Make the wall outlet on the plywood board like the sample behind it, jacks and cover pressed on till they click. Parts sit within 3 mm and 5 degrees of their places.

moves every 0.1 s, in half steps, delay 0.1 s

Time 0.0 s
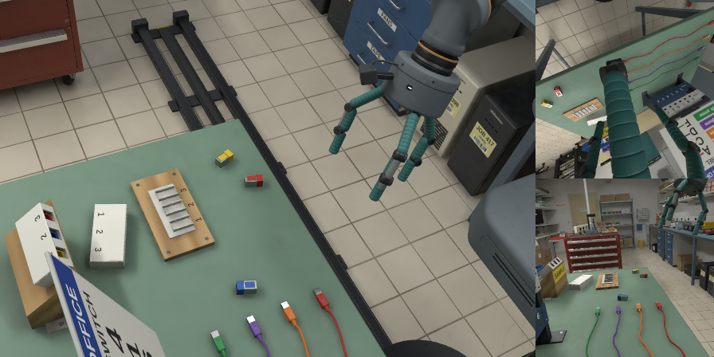C551 R566681401474590465578498437128e629576428

hold
B503500502
B510500509
B520500517
B531500526
B541500533
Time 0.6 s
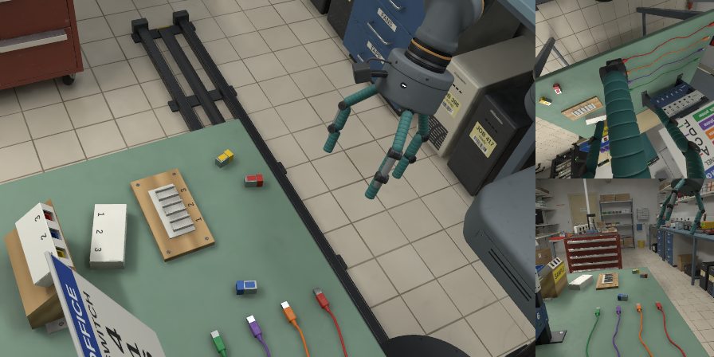C551 R561681403476590464581498441128e624576433

B549499540
B556496546
B561494550
B564492553
B566489555
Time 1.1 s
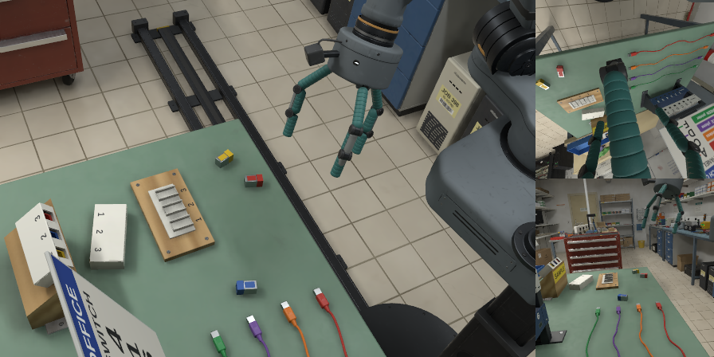C551 R545681414483590460590498456128e601576453

B566486555
B563483554
B559482551
B554482547
B547482541
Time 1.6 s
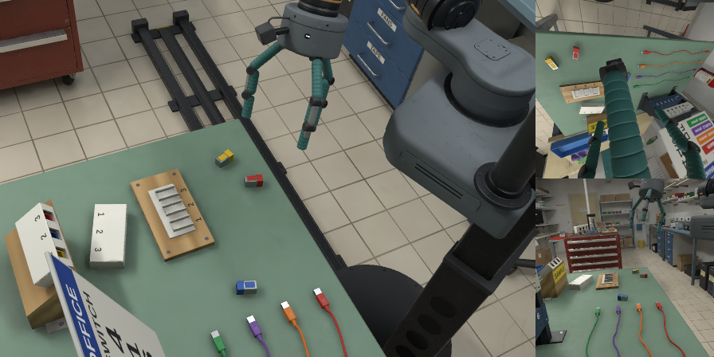C551 R530681425491590457597498475128e578576475

B539483535
B530486528
B521489520
B512494512
hold
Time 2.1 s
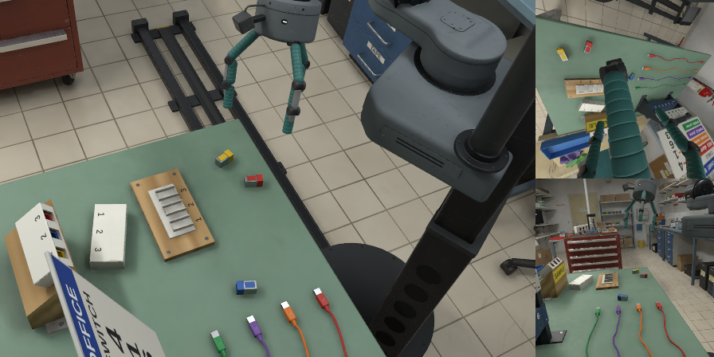C551 R525681430495590457599498484128e567576484

hold
hold
hold
hold
hold
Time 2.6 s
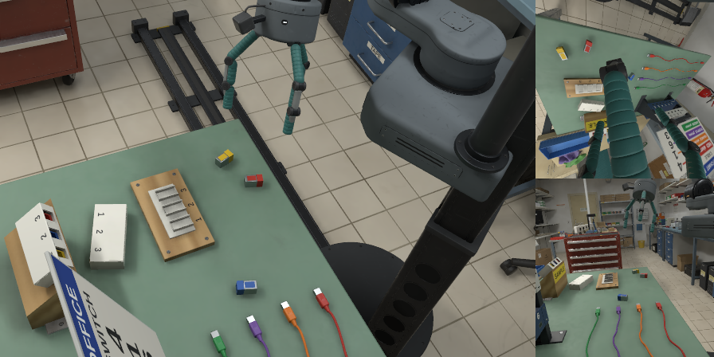C551 R525681430495590457599498484128e567576484

hold
hold
hold
hold
R498506504502490506460
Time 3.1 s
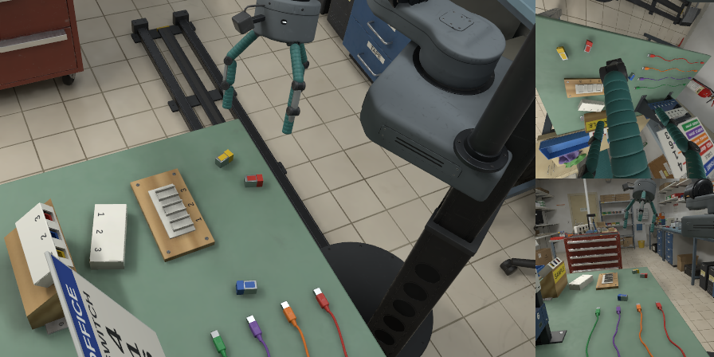C551 R525681430495590457599498484128e567576484

R494512508505474512460
R491524512509454520460
R487532519513438525460
R485538523515428529460
R485538523517424529460
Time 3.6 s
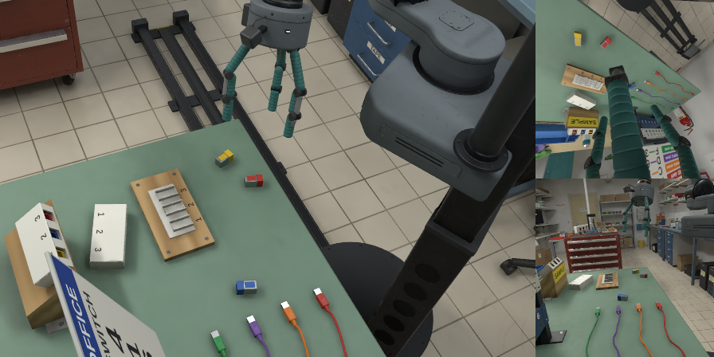C551 R522688434496593463594516531100e562578482

R485540523517420529460
R483540525515420527460
R483540525515420523460
R485538525515420521463
R483538523515418521500
